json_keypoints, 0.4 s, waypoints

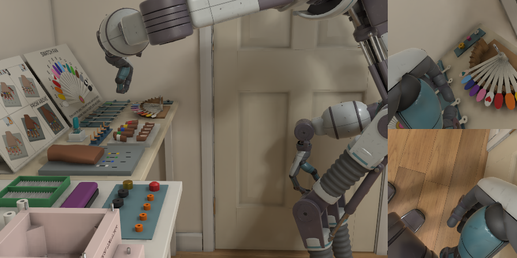R 167 -155 446, -62 -13 -77, 75 17 -63, 37, tips 21 29 153, 30 87 155, 6 87 154. L 766 317 880, 15 2 -99, -48 88 -5, 0, tips 24 -43 133, 27 -73 135, 9 -54 93. Base. Camera -383 1488 1204, 55 -79 -28, -82 -57 -2
{"right": {"points": [241.0, -140.2, 538.9, 144.9, -160.3, 464.1, 188.2, -150.4, 427.8], "thumb": [21.3, 29.2, 153.3], "index": [29.7, 86.9, 154.6], "middle": [6.0, 87.0, 154.4]}, "left": {"points": [747.8, 313.7, 999.0, 761.1, 325.4, 879.9, 770.6, 307.9, 881.0], "thumb": [23.6, -43.4, 133.0], "index": [27.2, -72.9, 135.2], "middle": [8.7, -54.0, 93.0]}, "base": [0.0, 0.0, 0.000]}

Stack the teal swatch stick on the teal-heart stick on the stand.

{"right": {"points": [240.7, -140.1, 538.7, 144.8, -160.2, 463.8, 187.7, -150.3, 427.8], "thumb": [21.5, 29.2, 153.3], "index": [29.6, 86.9, 154.0], "middle": [6.0, 87.1, 154.4]}, "left": {"points": [775.8, 405.9, 984.7, 774.8, 413.0, 864.5, 786.1, 396.5, 865.1], "middle": [8.7, -54.1, 92.3]}, "base": [-0.1, 0.0, 0.000]}
